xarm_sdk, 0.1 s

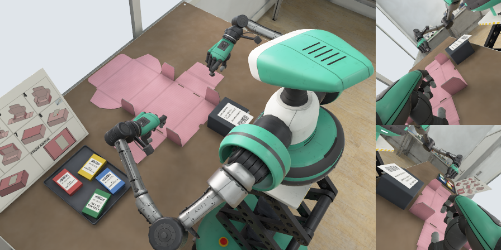R 407 -171 99, 0 29 -96, 0 96 29, 29, tips 16 17 107, 16 78 107, 6 44 74, -10 40 66, -21 39 59. L 408 203 98, 1 -27 -96, 1 96 -27, 30, tips 16 -16 107, 16 -78 108, 6 -44 75, -10 -40 66, -21 -39 60. Base. Camera -107 746 1164, 34 -49 -80, -80 -60 3
right.set_servo_cartesian([407.0, -170.8, 99.4, 163.2, -0.1, 179.8])
right.set_gripper_position(259)
right.move_thumb(16.0, 16.6, 106.7)
right.move_index(15.9, 77.9, 107.3)
right.move_middle(6.2, 43.9, 74.3)
right.move_ring(-10.2, 39.8, 66.2)
right.move_little(-21.1, 39.4, 59.4)
left.set_servo_cartesian([408.4, 202.6, 97.9, -164.2, 0.5, 179.8])
left.set_gripper_position(267)
left.move_thumb(15.8, -15.7, 107.0)
left.move_index(16.0, -78.1, 107.5)
left.move_middle(6.2, -43.6, 74.8)
left.move_ring(-9.9, -40.2, 66.5)
left.move_little(-21.5, -39.4, 59.7)
base.move(0.0, 0.0, 0.0)

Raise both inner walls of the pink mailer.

right.set_servo_cartesian([435.7, -202.8, 79.3, 163.5, -0.2, 179.9])
right.set_gripper_position(260)
right.move_thumb(16.0, 15.7, 106.8)
right.move_index(15.6, 78.5, 107.9)
right.move_middle(6.2, 43.9, 74.2)
right.move_ring(-10.3, 39.9, 66.1)
right.move_little(-21.5, 39.3, 59.0)
left.set_servo_cartesian([436.9, 235.2, 79.0, -164.5, 0.3, 179.7])
left.set_gripper_position(264)
left.move_thumb(15.3, -16.0, 106.9)
left.move_middle(6.2, -42.9, 74.2)
left.move_ring(-10.0, -40.6, 66.5)
left.move_little(-21.2, -39.5, 59.7)
base.move(0.2, 0.0, 0.0)
